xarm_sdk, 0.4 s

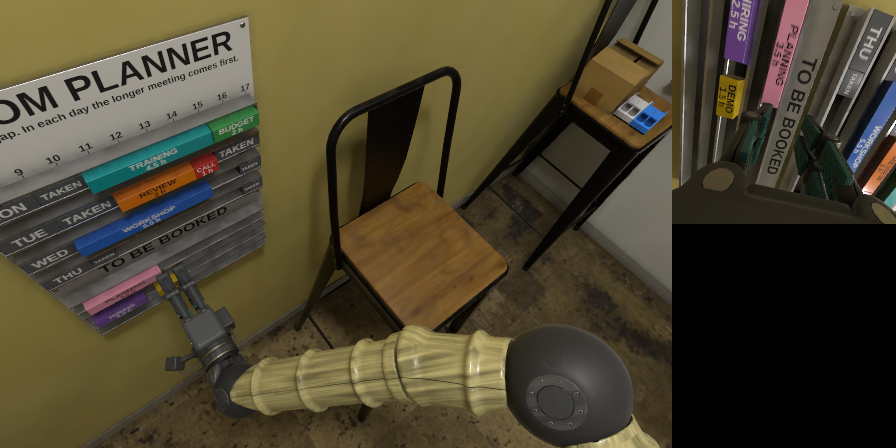R 945 190 905, 95 32 0, 0 0 100, 40. Base. Camera 574 82 1633, 48 -26 -84, -31 -94 11
arm.set_servo_cartesian([944.9, 189.9, 905.1, 89.8, 0.1, 108.6])
arm.set_gripper_position(307)
base.move(0.0, 0.0, 0.0)

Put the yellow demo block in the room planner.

arm.set_servo_cartesian([948.2, 197.9, 831.8, 89.8, 0.0, 108.6])
